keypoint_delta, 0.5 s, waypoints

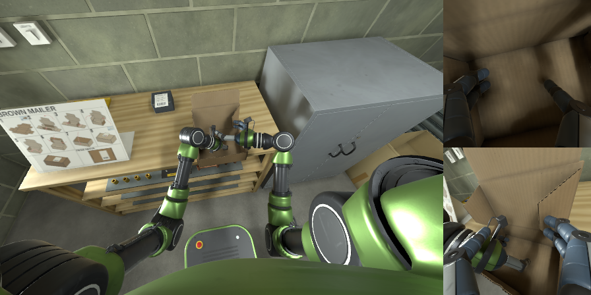R 25 522 444, -62 34 70, 78 18 60, 89, tips 0 -54 145, 12 52 147, -12 52 147. L -39 673 444, 1 90 43, 99 5 -13, 90, tips 0 54 145, 12 -53 146, -12 -53 147. Base. Head -10 57. Camera 694, 0 84 55, 100 0 0

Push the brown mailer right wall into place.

R540503469491501482489498500t500500500i500500500m500500500 L497511500509499497500502499t500502500i500500500m500500501 B500500500
